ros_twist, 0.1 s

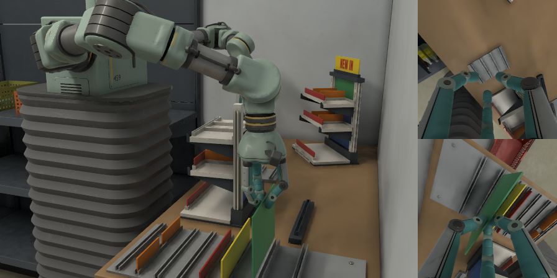R 599 -302 918, 6 0 -100, -100 -1 -6, 0, tips 0 -9 146, 6 4 145, -5 4 146. L 404 318 960, 19 0 -98, 98 3 19, 36, tips 0 26 147, 23 -13 146, -23 -13 146. Base. Camera 784 -1091 1260, -34 90 -25, 93 36 0

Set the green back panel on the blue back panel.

right_twist: {linear: {x: -0.041, y: 0.124, z: 0.140}, angular: {x: -0.12, y: 0.03, z: 0.00}}
right_gripper: {position: 0.023}
right_thumb: {thumb_x: 0.000, thumb_y: 0.000, thumb_z: 0.000}
right_index: {index_x: 0.000, index_y: 0.000, index_z: 0.000}
right_middle: {middle_x: 0.000, middle_y: 0.000, middle_z: 0.000}
left_twist: {linear: {x: 0.000, y: 0.000, z: 0.000}, angular: {x: 0.00, y: 0.00, z: 0.00}}
left_gripper: {position: 0.037}
left_thumb: {thumb_x: 0.000, thumb_y: 0.000, thumb_z: 0.000}
left_index: {index_x: 0.000, index_y: 0.000, index_z: 0.000}
left_middle: {middle_x: 0.000, middle_y: 0.000, middle_z: 0.000}
cmd_vel: {linear: {x: 0.000, y: 0.000}, angular: {z: 0.00}}
